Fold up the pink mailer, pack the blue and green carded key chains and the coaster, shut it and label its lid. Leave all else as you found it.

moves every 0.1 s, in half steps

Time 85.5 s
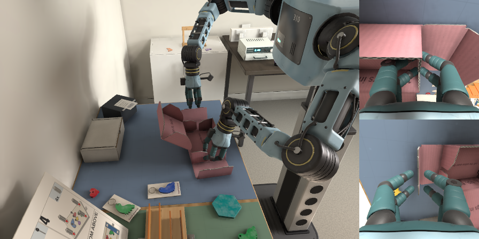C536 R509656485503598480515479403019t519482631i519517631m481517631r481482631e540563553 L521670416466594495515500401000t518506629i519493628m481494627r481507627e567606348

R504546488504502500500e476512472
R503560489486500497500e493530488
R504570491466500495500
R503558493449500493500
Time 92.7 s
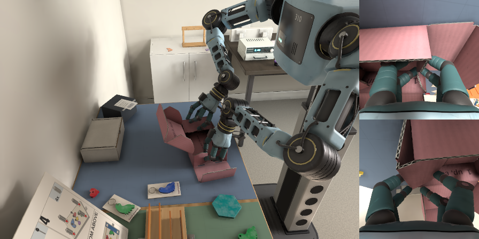C536 R508660457434572478523491403042t519476630i519534628m481509627r481478630e534585536 L521670416467594495516500401000t518506629i519493628m481494627r481508628e567606349

R475538501513514537500
R475540506512510523500 L498514501500500500500
R473540509 L498514501
R490504499501500497500 L493504500
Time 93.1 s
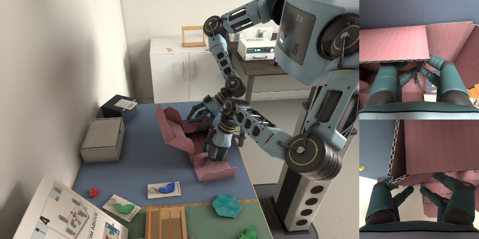C536 R508660457423561481519494402042t519475630i519534627m481509627r481481630e535589532 L521670416466594495516500401000t518506629i519493628m481494627r481508628e567606349

hold
hold
hold
R500508500
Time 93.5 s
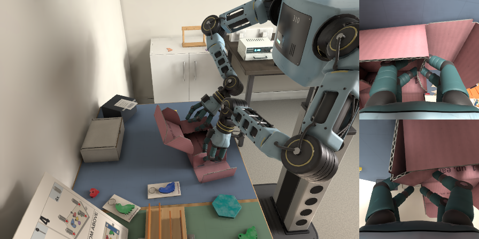C536 R507659456426563479520491403042t519474631i519533629m481509627r481482629e535588534 L521670416467594495516500401000t518506629i519493628m481493627r481508628e567606348

R502500499500500500500
Rr500508498
hold
L500506500500500500500
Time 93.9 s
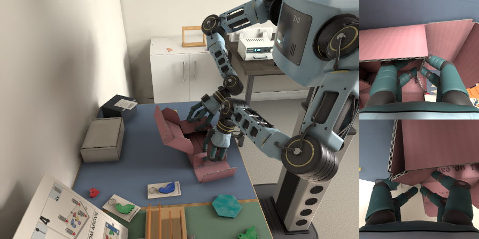C536 R507659456426563477521490403042t519473631i519531630m481509627r481490627e535588534 L521670416467594495516500401000t518506629i519493628m481494627r481508628e567606348

R503500501500500500500
hold
hold
hold
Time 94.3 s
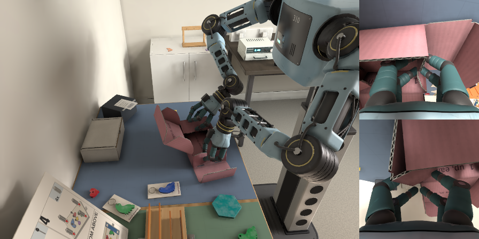C536 R507659456426563477522489403041t519473631i519531630m481509627r481491627e535588535 L521670415467594495516500401000t518506629i519492628m481494627r481508628e567606348

R499506503509492492500t500510498i500487498
R498508504511482479500t500504499i500495499
R496508505509472469500t500499500i500501500m500501500r500499500
R497506507504466460500
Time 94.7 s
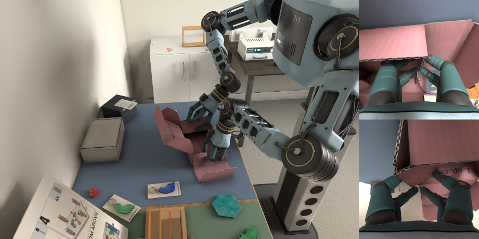C536 R507660456433570474528491404043t519473631i519533630m481509627r481491627e534584537 L521670415467594495516500401000t518506629i519492628m481493627r481508628e567606348

R498504508496468451500i500499500 L500504500501500497500
R498502508488472442500 L499502498501500495500
R495500508484476435500t500501500 L500502496501500490500
R493498504479480435500t500502500i500497500e479416492 L501502495501500490500
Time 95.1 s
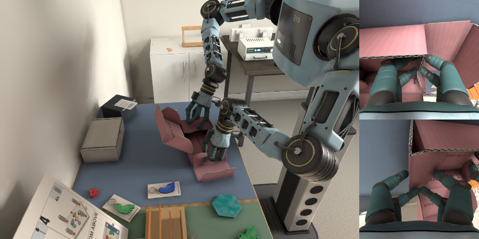C536 R507660457461584462539478411044t519473631i519533630m481510627r481495624e533573542 L521670415470595495516500401000t518506629i519492628m481493627r481508627e566606348

R489496502483488452500r500494504e482434490 L500502496
Ri500496500m500499500r500491505e488464488 L501502497
R493498500t500502500i500494500r500489506 Li500517492m500512494r500488495
Ri500493500r500488506
